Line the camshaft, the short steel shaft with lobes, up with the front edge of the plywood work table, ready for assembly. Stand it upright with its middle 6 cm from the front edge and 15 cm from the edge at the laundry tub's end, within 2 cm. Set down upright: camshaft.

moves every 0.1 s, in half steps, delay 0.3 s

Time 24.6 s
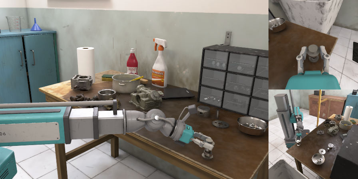C518 R562607431593534487486501401035e493591434

hold
hold
hold
R494500503
R482498504
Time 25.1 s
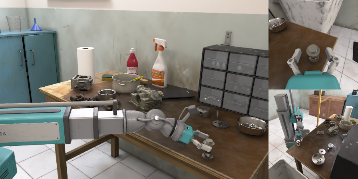C518 R562607431593534487486501401069e493591434

R468498504
R452500506
R443500509
R443500509
R453500508
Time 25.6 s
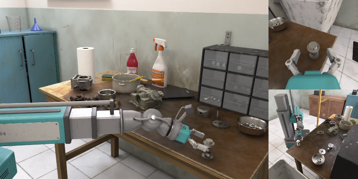C518 R559607432593534487486501401070e489591434

R466500506
R478500503
R490500501
hold
hold
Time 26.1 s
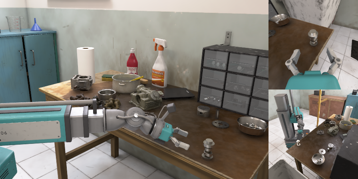C518 R545607434593534487486501401070e475591435

hold
hold
hold
hold
hold
